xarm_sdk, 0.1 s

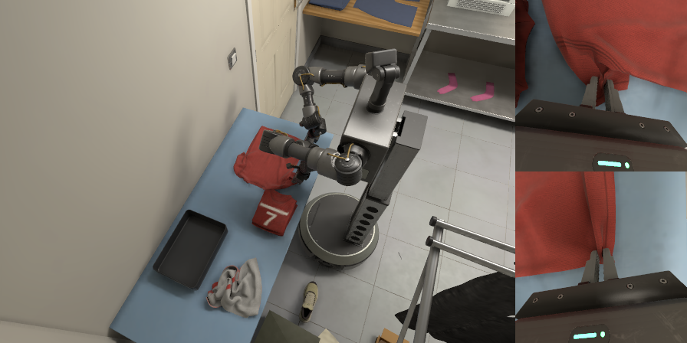R 357 -145 17, 34 0 -94, 1 -100 0, 9. L 324 108 17, 35 0 -94, 0 -100 0, 15. Base. Camera 64 959 1573, 26 -45 -85, -91 -41 -6
right.set_servo_cartesian([356.6, -144.7, 16.8, 179.8, -20.1, 0.6])
right.set_gripper_position(71)
left.set_servo_cartesian([324.3, 107.5, 16.8, -179.8, -20.4, 0.0])
left.set_gripper_position(117)
base.move(0.0, 0.0, 0.0)

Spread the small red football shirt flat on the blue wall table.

right.set_servo_cartesian([357.5, -142.7, 14.6, 179.8, -20.1, 0.6])
right.set_gripper_position(48)
left.set_servo_cartesian([325.1, 106.7, 14.7, -179.8, -20.3, 0.0])
left.set_gripper_position(55)
